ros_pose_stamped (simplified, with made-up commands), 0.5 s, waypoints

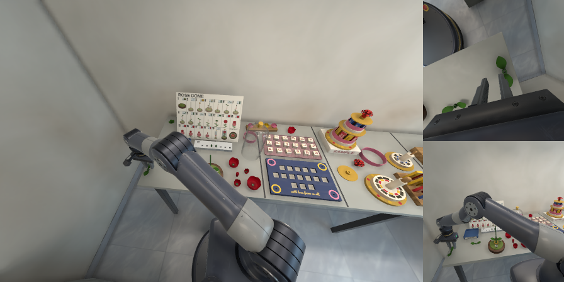R 394 546 62, -5 1 -100, 11 99 0, 25. Base. Head 6 50. Camera 17 164 778, 63 6 -77, 10 -100 0
pose: {position: {x: 0.3944, y: 0.5460, z: 0.0618}, orientation: {x: -0.053, y: -0.998, z: -0.001, w: 0.027}}
gripper: {position: 0.0245}
base: {forward: 0.0000, left: 0.0000, turn_left: 0.000}
head: {pan: 0.099, tilt: 0.878}

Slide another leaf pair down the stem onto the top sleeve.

pose: {position: {x: 0.3865, y: 0.5797, z: 0.0541}, orientation: {x: -0.033, y: -0.999, z: 0.000, w: 0.005}}
